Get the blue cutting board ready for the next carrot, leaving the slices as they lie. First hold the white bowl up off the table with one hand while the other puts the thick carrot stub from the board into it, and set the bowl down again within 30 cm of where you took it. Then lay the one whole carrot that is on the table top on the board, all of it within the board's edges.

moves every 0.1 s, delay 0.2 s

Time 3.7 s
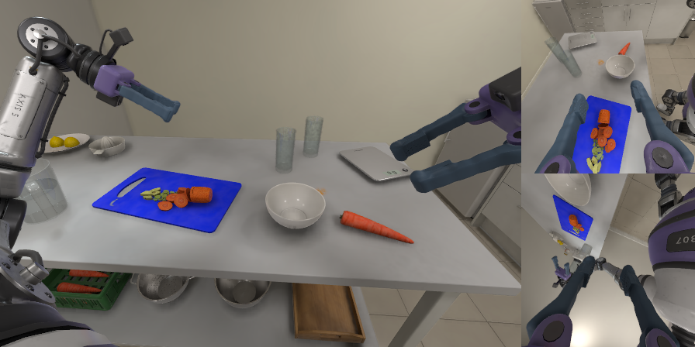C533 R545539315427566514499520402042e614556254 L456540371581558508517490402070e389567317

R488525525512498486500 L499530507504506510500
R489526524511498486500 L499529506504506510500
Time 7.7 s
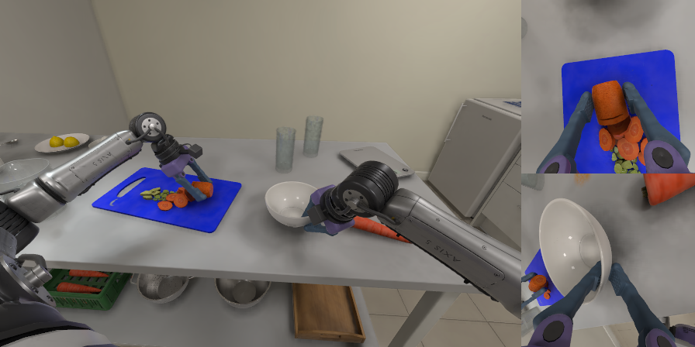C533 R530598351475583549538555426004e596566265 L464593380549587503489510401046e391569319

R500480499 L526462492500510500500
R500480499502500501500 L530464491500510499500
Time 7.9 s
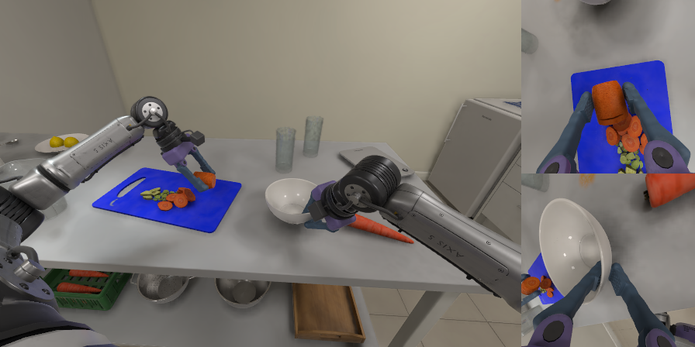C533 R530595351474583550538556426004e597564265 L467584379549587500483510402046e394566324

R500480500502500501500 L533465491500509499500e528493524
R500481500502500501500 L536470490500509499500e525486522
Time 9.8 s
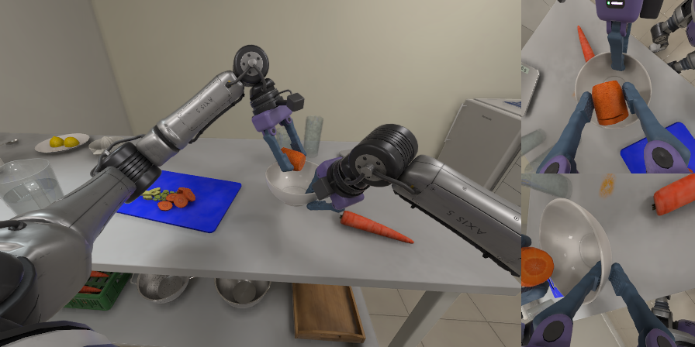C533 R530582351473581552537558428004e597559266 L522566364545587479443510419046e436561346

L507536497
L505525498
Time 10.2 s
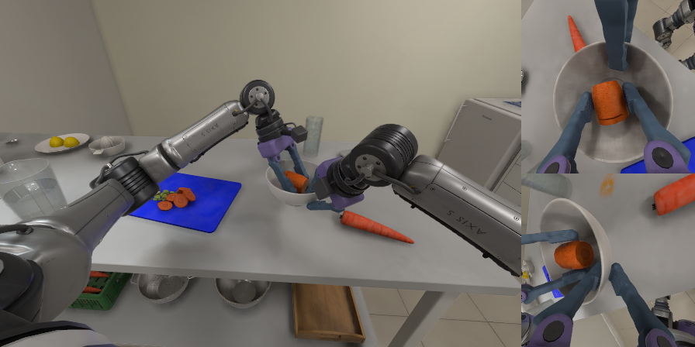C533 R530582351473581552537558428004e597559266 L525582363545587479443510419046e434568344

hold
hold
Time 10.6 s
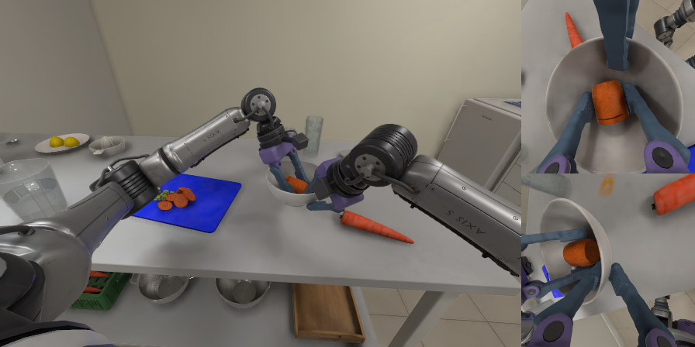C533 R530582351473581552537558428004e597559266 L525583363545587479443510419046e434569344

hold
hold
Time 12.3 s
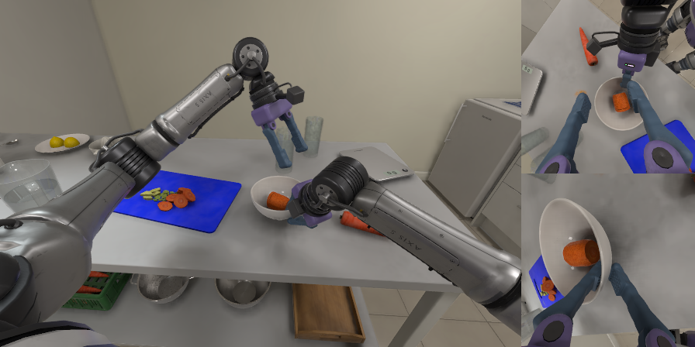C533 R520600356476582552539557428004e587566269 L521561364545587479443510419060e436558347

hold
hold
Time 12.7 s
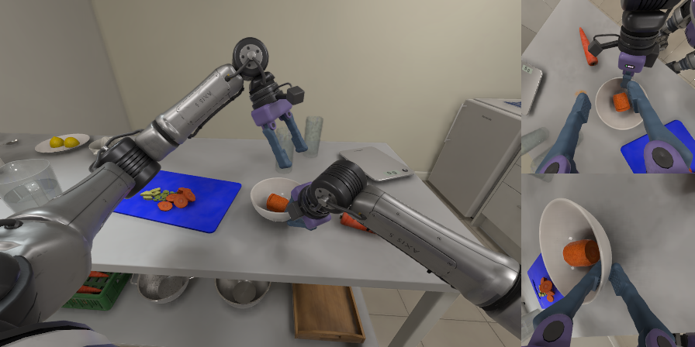C533 R520600356476582552539557428004e587566269 L521561364545587479443510419060e436558347

R500500500500500500500
hold
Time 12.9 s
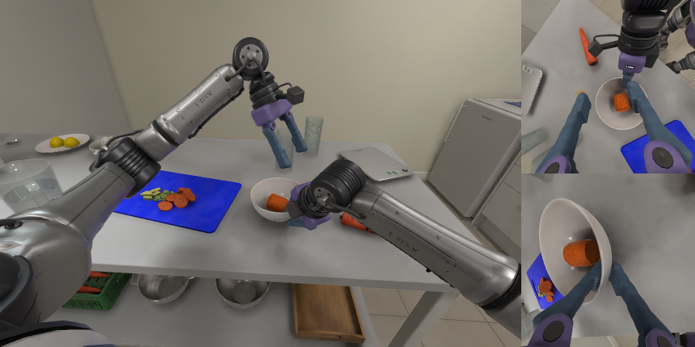C533 R520600356476582551539557427008e587566269 L521561364545587479443510419060e436558347

hold
hold
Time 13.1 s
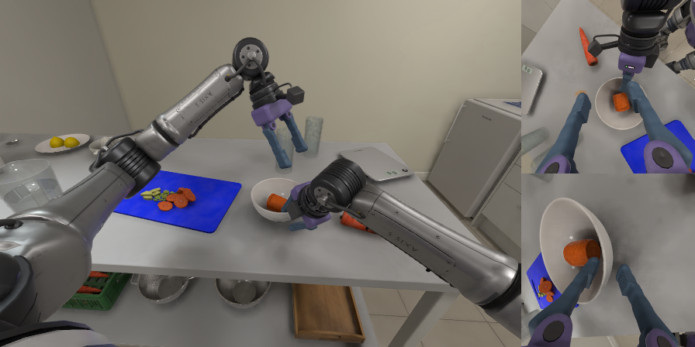C533 R520600356476582551539557427036e587566269 L521561364545587479443510419060e436558347

R501496499
R503481494
R506466488 L503501499
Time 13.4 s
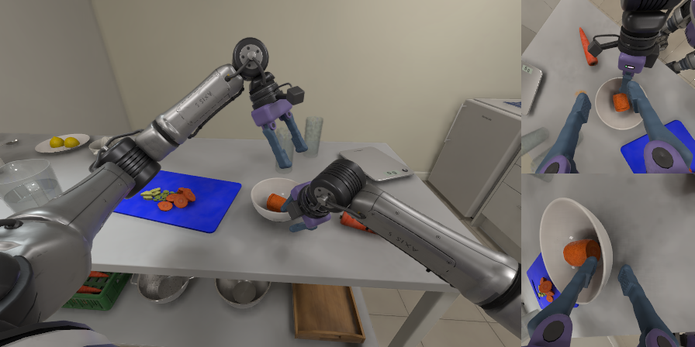C533 R520600356476582551539557427036e587566269 L521561364545587479443510419060e436558347

R509460483 L517506496500498500500
R513462479 L532512493500497500500
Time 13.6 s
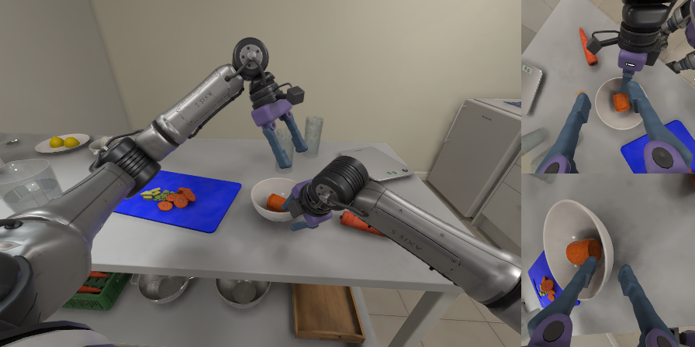C533 R521594354476582552539557428036e590562269 L521561364545587479443510419060e437558347

R519472472 L540515492500496500500
R524483465e531501482 L541516491501496500500
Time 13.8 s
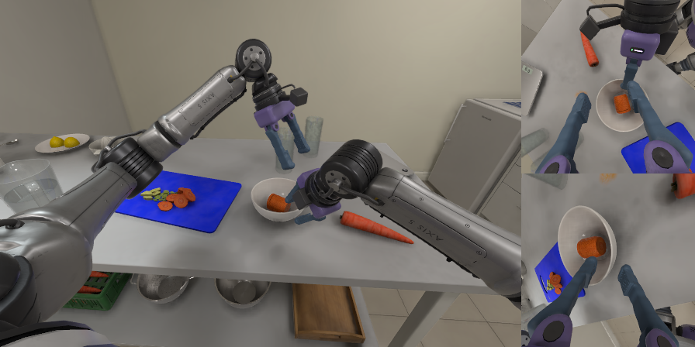C533 R524585350476582552539557428036e595558268 L526563363545587480444510418060e441559348

R526488463 L541517491501496499500
R526489462 L540520491500496499500
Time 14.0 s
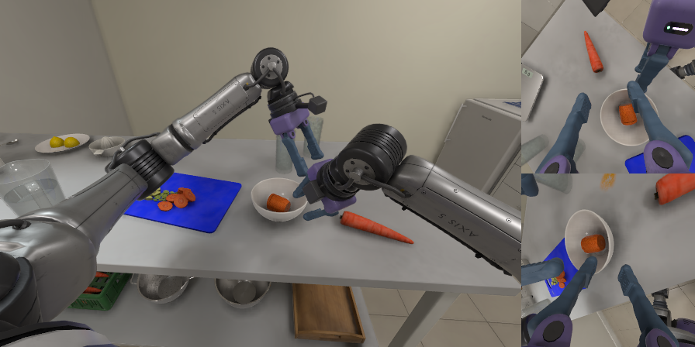C533 R528580343476582552539557428036e601558264 L535567362545587481447510416060e447560348

R526489462 L537523492500496500500
R524490465 L535526493500496500500
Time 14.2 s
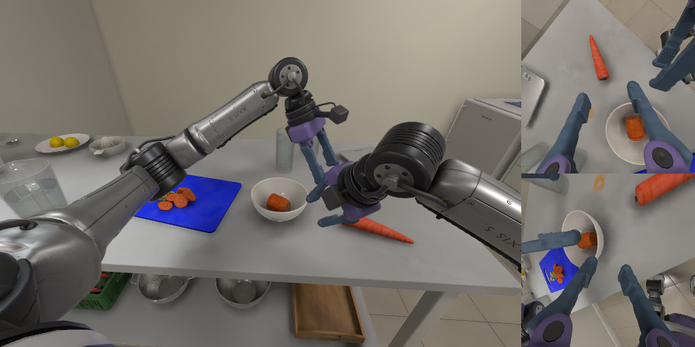C533 R534577335476582552539557428036e609558259 L544571360546587483449510414060e453562348

R517494476 L532530493500496499500
R509498488 L526530494500497499500
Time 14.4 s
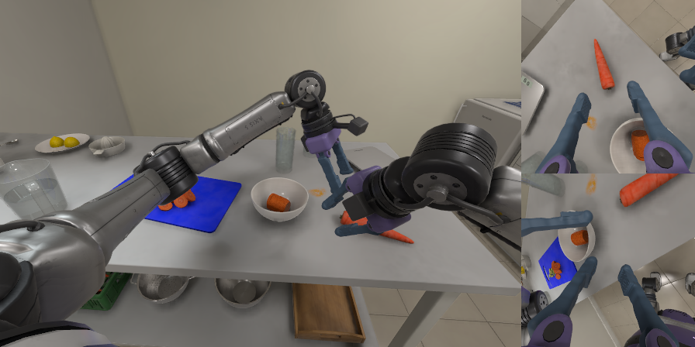C533 R540574327476582552539557428036e615558253 L553576358546587484452510413060e459564347

L515521497500498500500
L507511499
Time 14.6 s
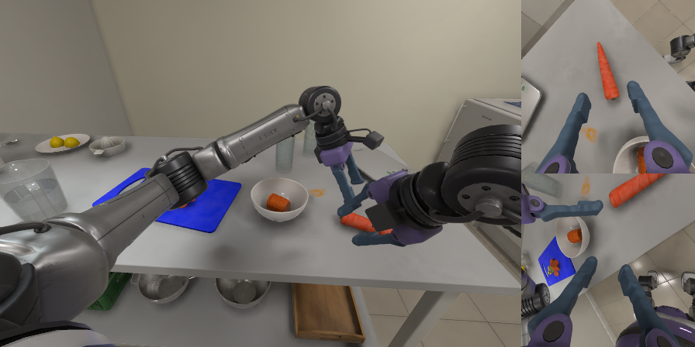C533 R543573323476582552539557428036e617558251 L559583356547587485454510412060e463567345

L502504499501499499500
R500500500 L500501500
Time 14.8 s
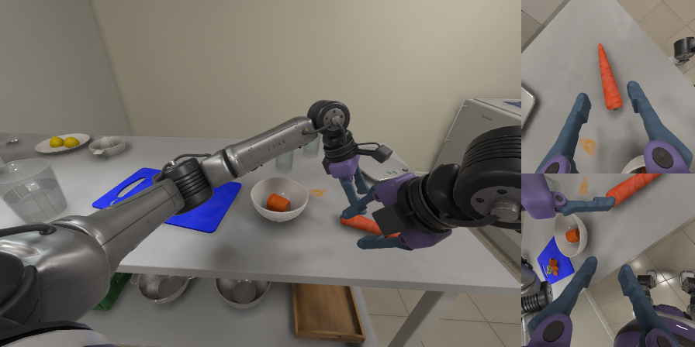C533 R543573322476582552539557428036e617558251 L562587356547587486455510411060e464567345

L500500501500500500500
hold
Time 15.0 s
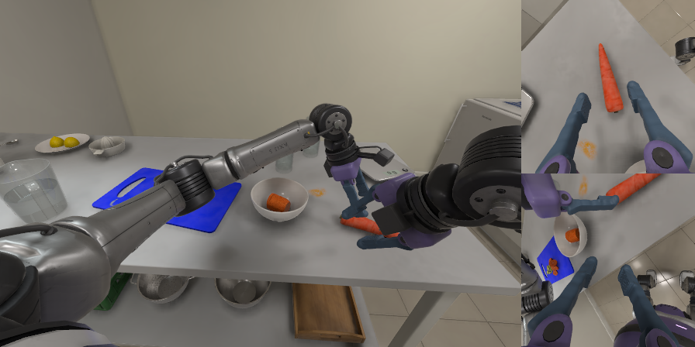C533 R543573322476582552539557428036e617558251 L563588356548587487456511411060e463568345

hold
L506515499
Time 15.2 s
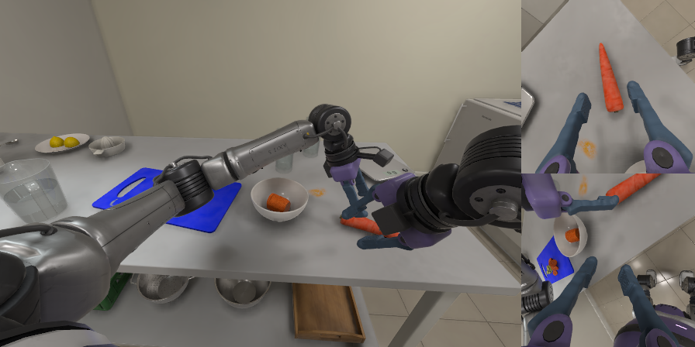C533 R543573322476582552539557427036e617558251 L563588356547587487456510411060e464568345

L513531499
L514535498500499500500
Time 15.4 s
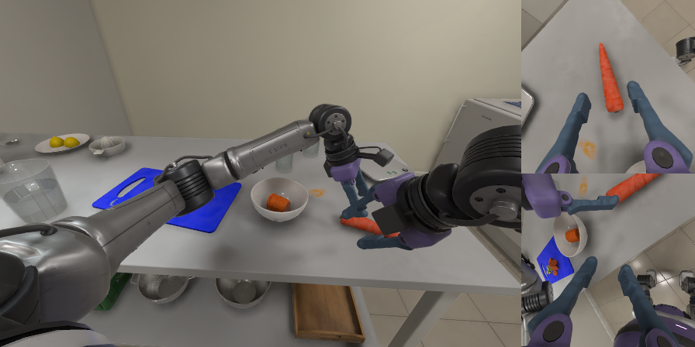C533 R543573322476582552539557427036e617558251 L563588356548587487456511411060e464569344

L511529498
L507520498
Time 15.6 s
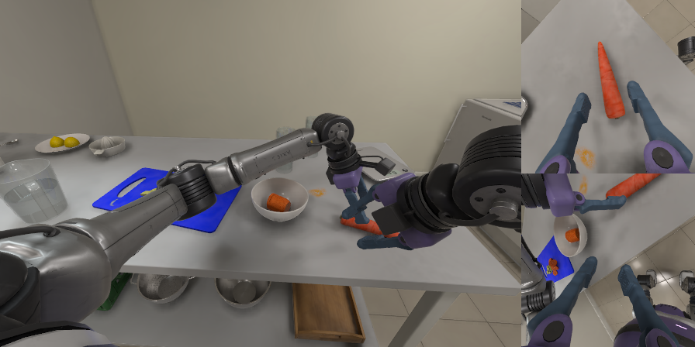C533 R543573322476582552539557427036e617558251 L566597355547587486456510411060e466572343

L504510499
hold
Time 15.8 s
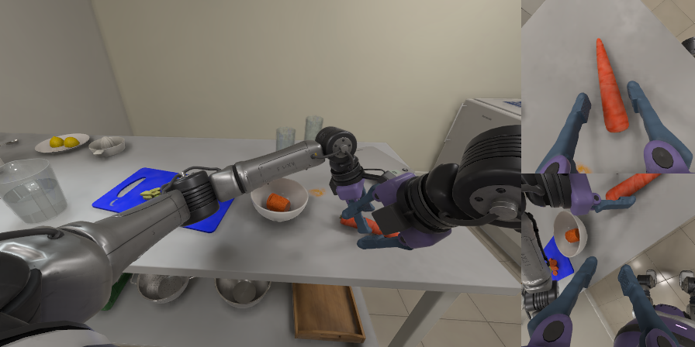C533 R543573322476582552539557427036e617558251 L569603355547587487456510411060e467574342

L500501500
L500500500
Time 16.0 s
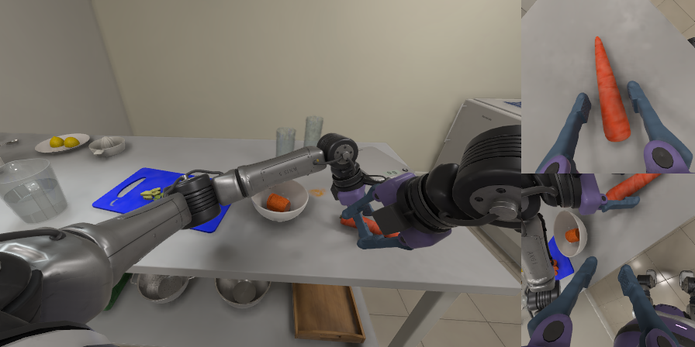C533 R543573322476582552539557427036e617558251 L569604355548587487457510411060e467574342

hold
L500500500500500500468
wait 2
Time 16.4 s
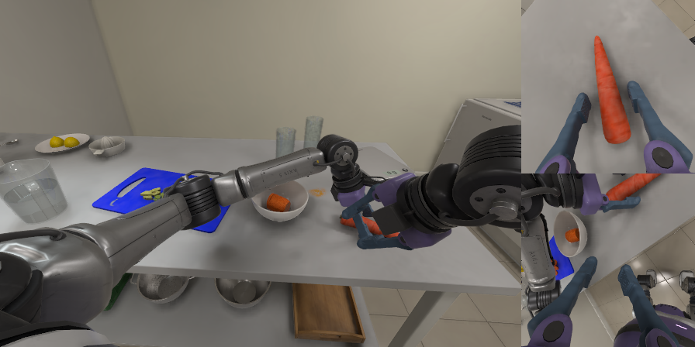C533 R543573322476582552539557427036e617558251 L569604355548587487457510411060e467574342

hold
hold
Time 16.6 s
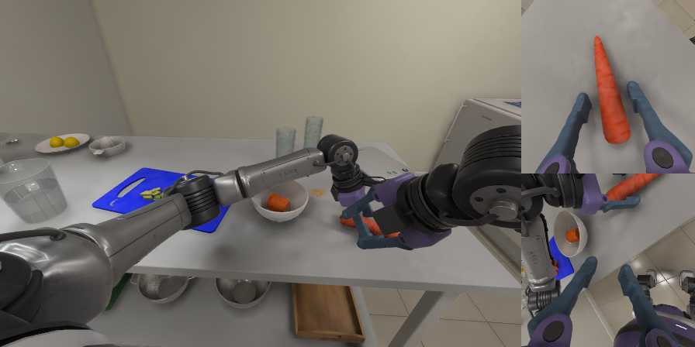C533 R543573322476582552539557427036e617558251 L569604355548587487457510411041e467574342

L500500500500500500494
L500497500500499500500
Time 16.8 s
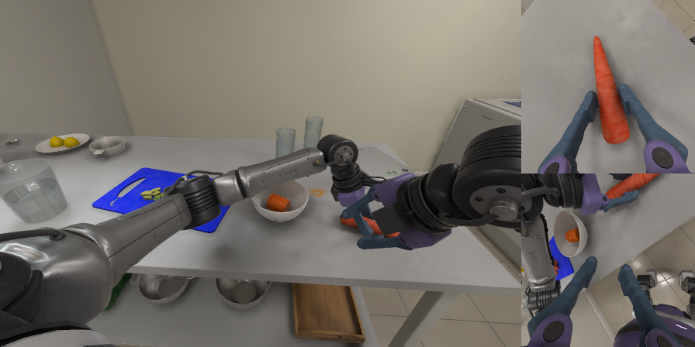C533 R543573322476582552539557427036e617558251 L569604355548587487457510411031e467574342

L498486501500497500500
L494474502500494500500
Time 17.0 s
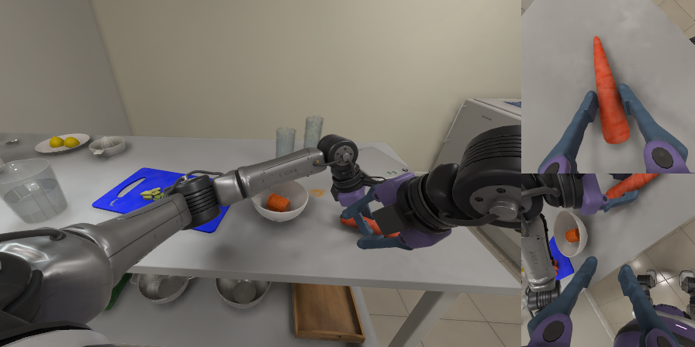C533 R543573322476582552539557427036e617558251 L569604355548587487457510410031e467574342

L488467502500489500500
L483465504500484500500
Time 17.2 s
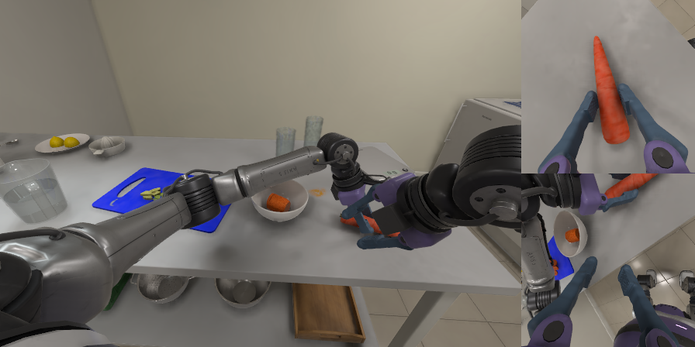C533 R543573322476582552539557427036e617558251 L568600355548587489460511409031e466572343

L477470506500483500500e481494505
L471476507500483500500
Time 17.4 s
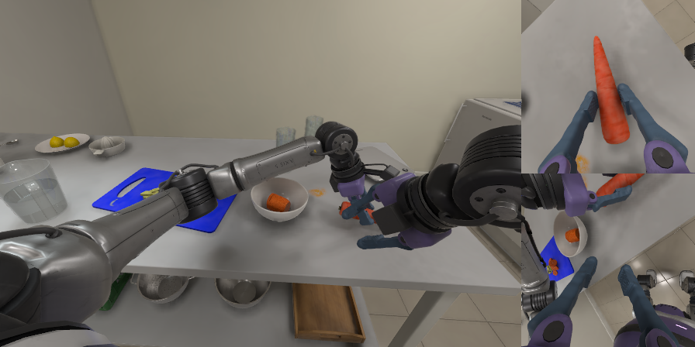C533 R543573322476582552539557427036e617558251 L565592356549587494469511405031e463569344

L466485508499482500500
L462492508499482500500
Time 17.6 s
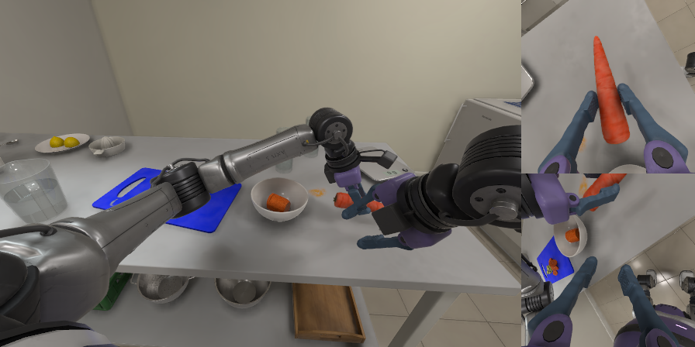C533 R543573322476582552539557427036e617558251 L560586357550587501482511402031e457569345

L461497509500483501500
L461499509500483501500
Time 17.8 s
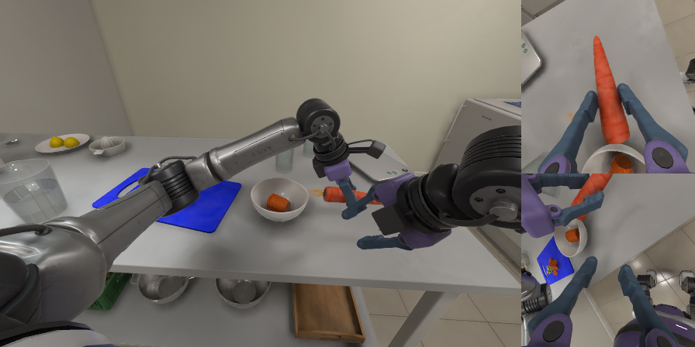C533 R543573322476582552539557427036e617558251 L552583359549587507497510401031e450569346

L461500509500482500500
L461501508499482500500
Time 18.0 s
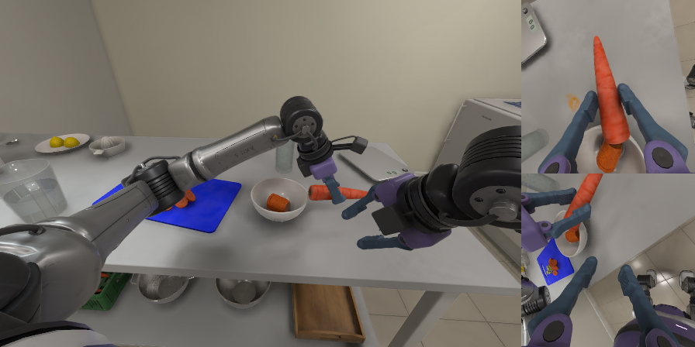C533 R543573322476582552539557427036e617558251 L543583361548587514510511401031e442569345

L461500508499483500500
L460500509500483501500
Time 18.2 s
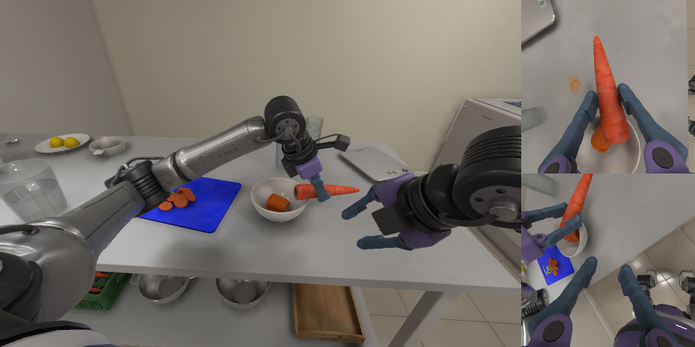C533 R543573322476582552539557427036e617558251 L534583363545587521524511403031e434569344

L460500509500483501500
L461500508500482500500
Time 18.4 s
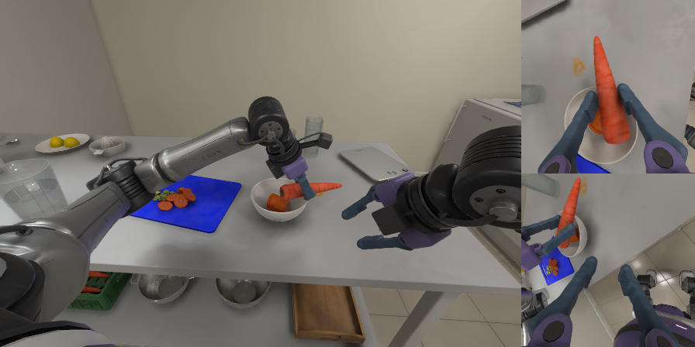C533 R543573322476582552539557427036e617558251 L525583365542587526536510407031e427568343

L460500508500482500500
L460500509500483501500
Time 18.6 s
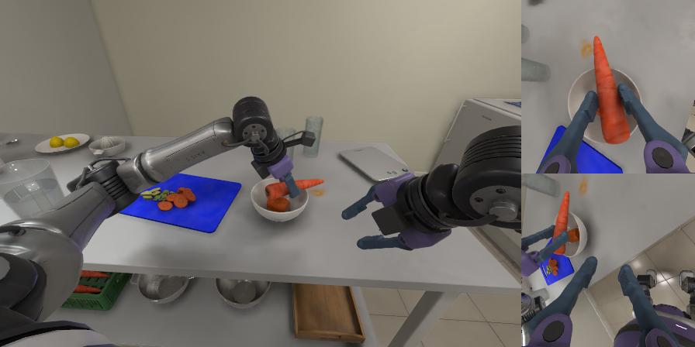C533 R543573322476582552539557427036e617558251 L516583366538587532549510413031e420567340

L460500508499482501500
L460500508500482500500
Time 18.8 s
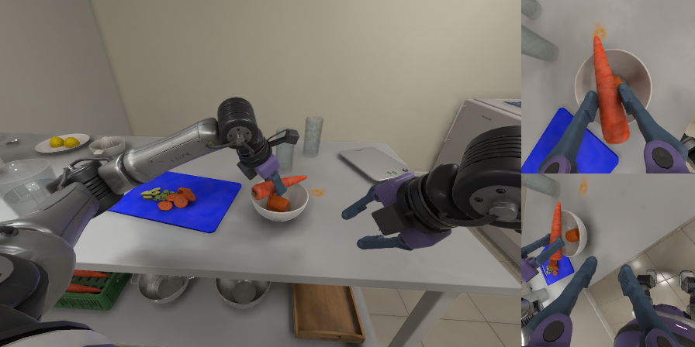C533 R543573322476582552539557427036e617558251 L507583368534587537560510421031e413565338

L460501508500483500500
L460502508500483501500
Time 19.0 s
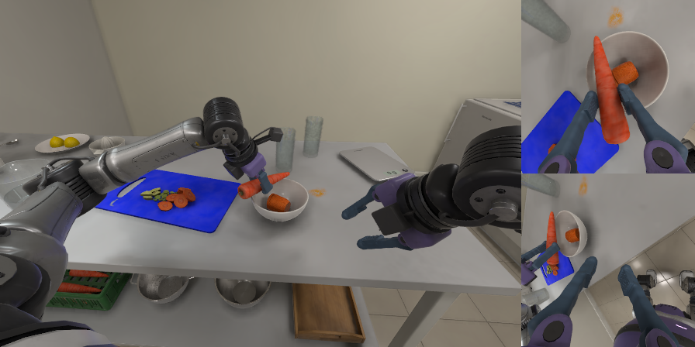C533 R543573322476582552539557427036e617558251 L498583370528587541571510430031e406562335

L461505508500482501500
L462509508500482500500
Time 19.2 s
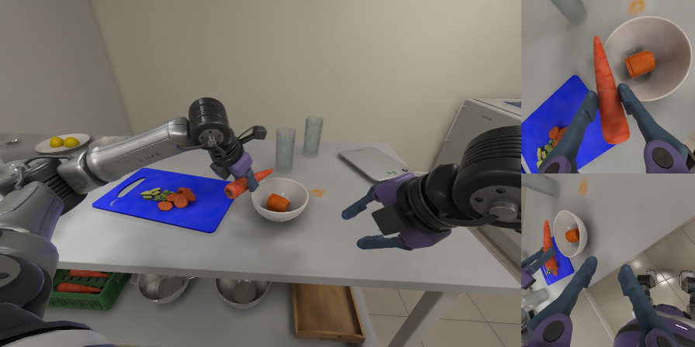C533 R543573322476582552539557427036e617558251 L489583372522587544579510440031e400559331

L463515507500482500500
L466518506500483500500
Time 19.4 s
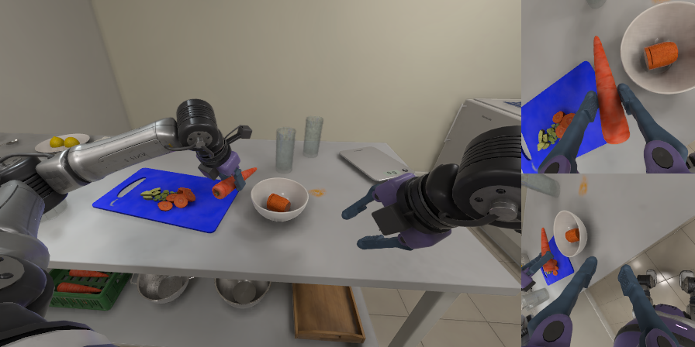C533 R543573322476582552539557427036e617558251 L480585374516587547587510452031e395556328

L477514504500488500500
L488509503500493501500
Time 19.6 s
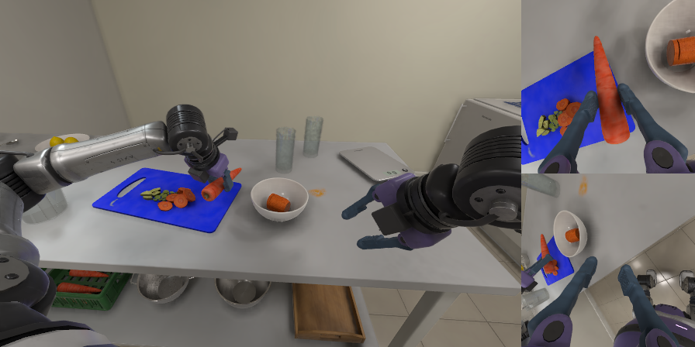C533 R543573322476582552539557427036e617558251 L472589375509587549593510464031e390553324

L495504501
L499501500
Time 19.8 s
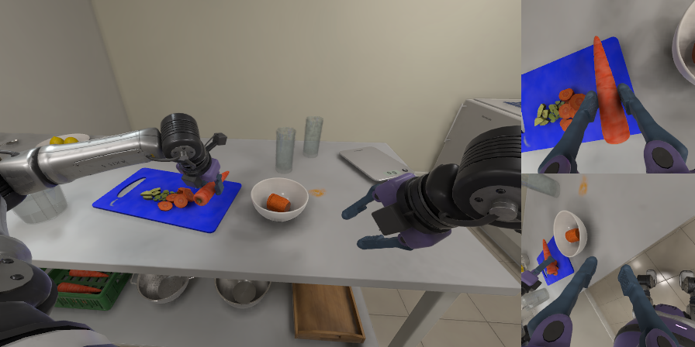C533 R543573322476582552539557427036e617558251 L468591376505587550595510472031e389552323

hold
hold
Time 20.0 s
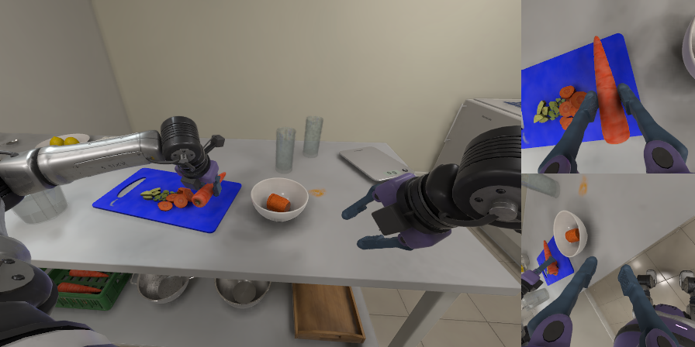C533 R543573322476582552539557427036e617558251 L467592376504587549596511473031e389552323

L500511499
L500523499
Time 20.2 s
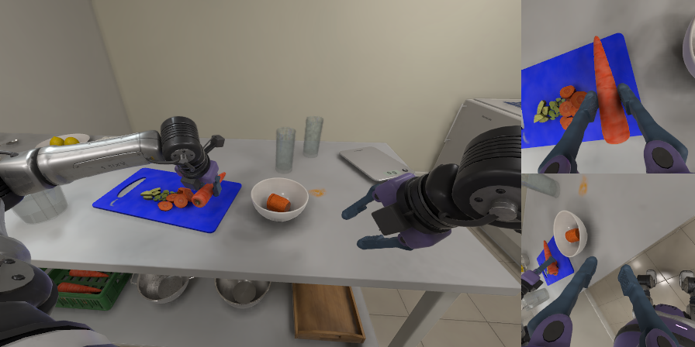C533 R543573322476582552539557427036e617558251 L467592376504587549596511473031e389552323

L500523499
L501517499
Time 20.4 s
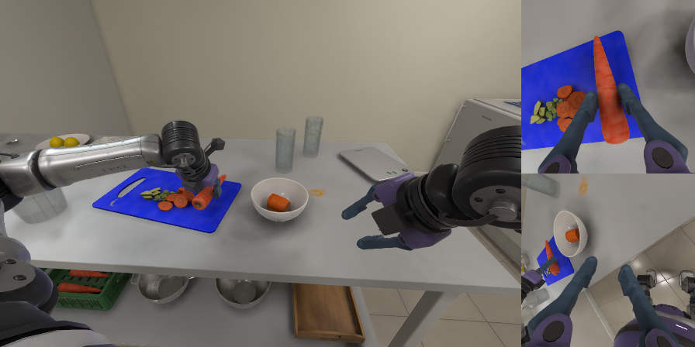C533 R543573322476582552539557427036e617558251 L467597376504587549596511473031e389552323

L501511499
L500505499
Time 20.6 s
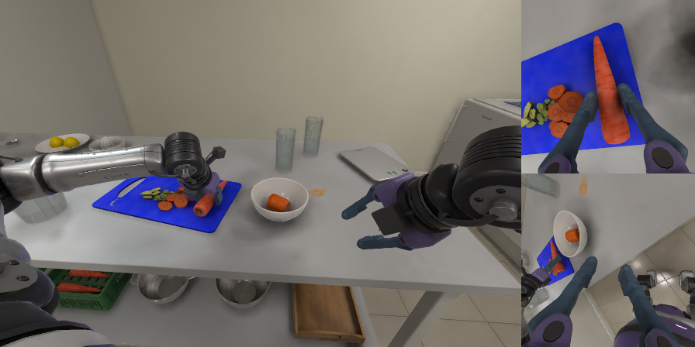C533 R543573322476582552539557427036e617558251 L467601376504587550596511473031e389553322

hold
L500500500
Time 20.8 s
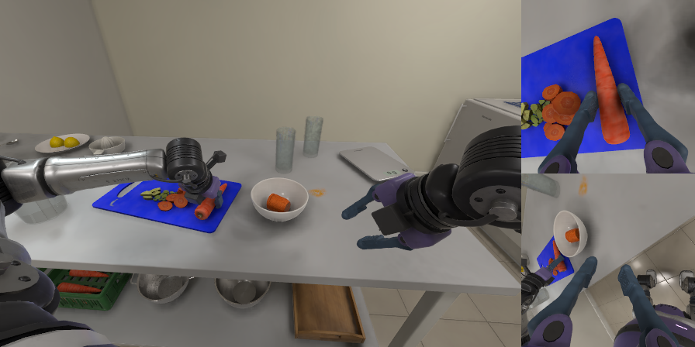C533 R543573322476582552539557427036e617558251 L467603375504587549596511473031e389553322

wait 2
L500500500500500499518
hold
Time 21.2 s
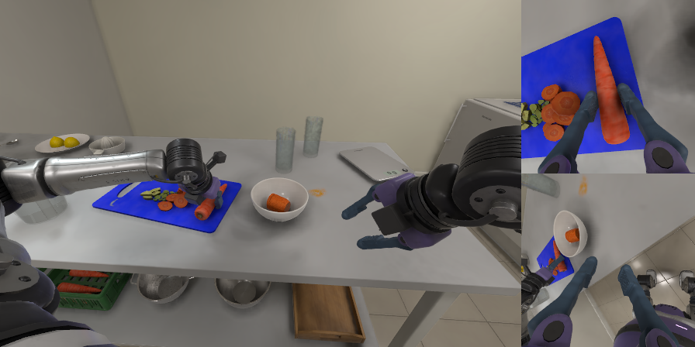C533 R543573322476582552539557427036e617558251 L467603376504587549596511473031e389553322

hold
hold
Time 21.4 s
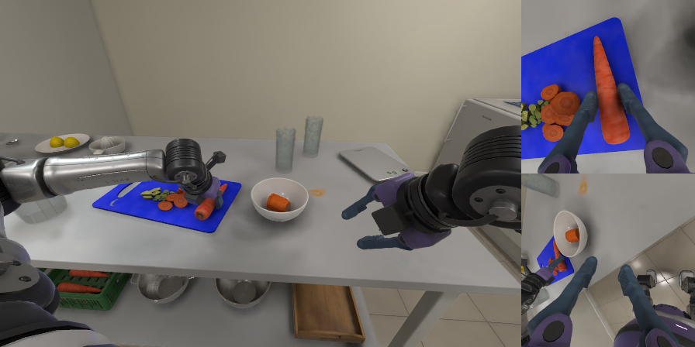C533 R543573322476582552539557427036e617558251 L467603376505587550596510473048e389553322

L500493498
L499479495
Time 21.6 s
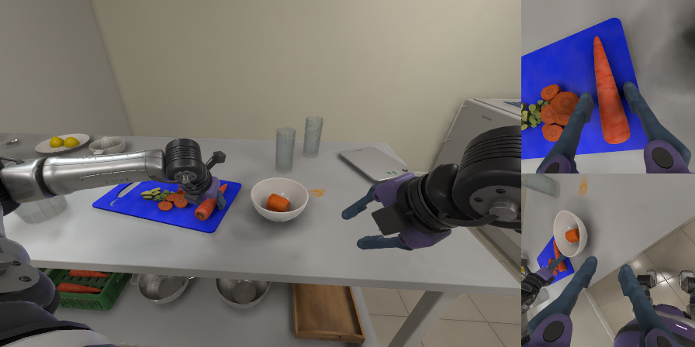C533 R543573322476582552539557427036e617558251 L467603376505587549596510473049e389553322

L499466493
L500457491
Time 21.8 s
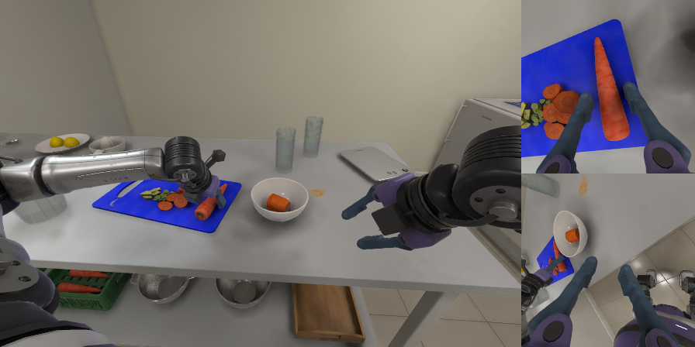C533 R543573322476582552539557427036e617558251 L467598374505587550596510473049e388552322

L500454491
L499453491
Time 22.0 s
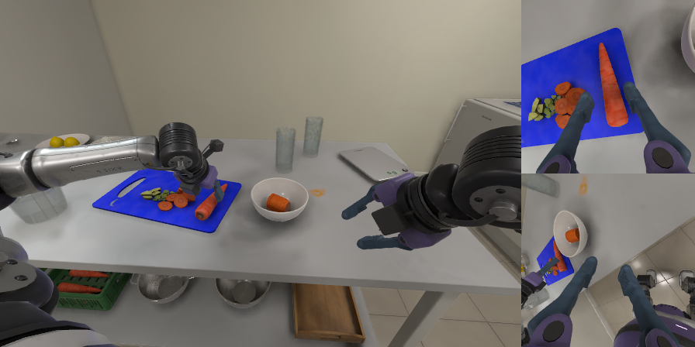C533 R543573322476582552539557427036e617558251 L467589373505587550596510473049e388550322

L499462493
L500477496
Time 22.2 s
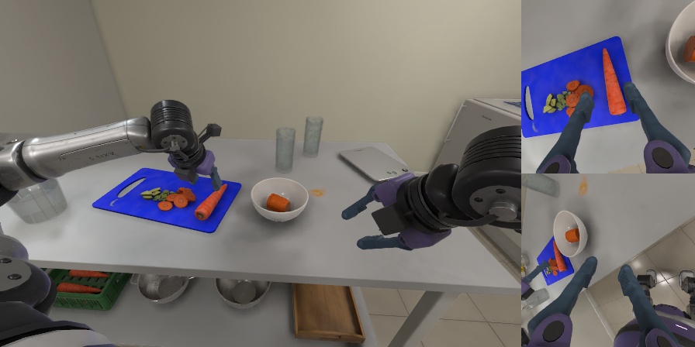C533 R543573322476582552539557427036e617558251 L467578370505587550596510473049e389549323

L500491499
L500498500
